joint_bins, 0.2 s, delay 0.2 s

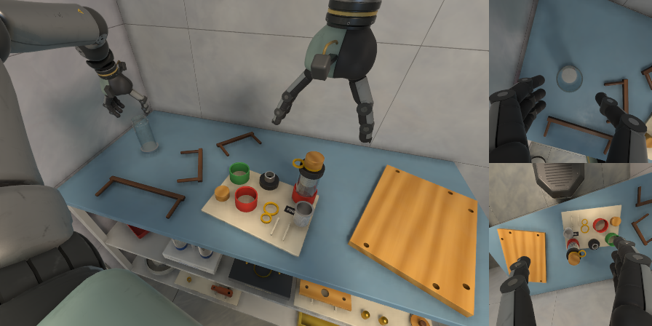R joints 151 -12 -123 73 -66 70 82, 477 89 1180, 0 0 -100, 0 100 0, 126, tips 0 -75 145, 23 74 147, 0 74 147, -23 74 147. L joints -33 127 -2 60 -49 40 -149, 530 738 1000, 24 12 -96, 45 -89 0, 80, tips 0 50 145, 23 -48 146, 0 -48 147, -23 -48 146. Torso joints 652. Base. Camera 126 45 1384, 64 36 -68, 49 -87 0

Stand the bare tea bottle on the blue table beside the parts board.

128 128 128 128 128 128 128 255 128 128 128 128 128 128 128 128 128 128 128 128 114 126 133 123 138 126 133 129 128 125 128 128 130 128 128 131 128 128 130 128 128 128 128 128
